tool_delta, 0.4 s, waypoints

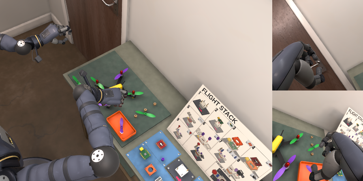R -26 1092 643, 14 98 15, 94 -18 30, 34, tips 15 13 110, 15 80 110, 6 43 74, -10 40 66, -21 39 59. L -262 1037 967, 68 58 44, -49 81 -32, 10, tips 18 -29 106, 18 -65 108, 6 -44 74, -10 -40 66, -21 -39 60. Camera 1246, 5 84 54, 100 -6 0

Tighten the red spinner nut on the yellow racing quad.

R472516475474512470501t500500500i500500500m500500500r500500500l500500500 L500500500500500500501t500501500i500500500m500500500r500500500l501500500
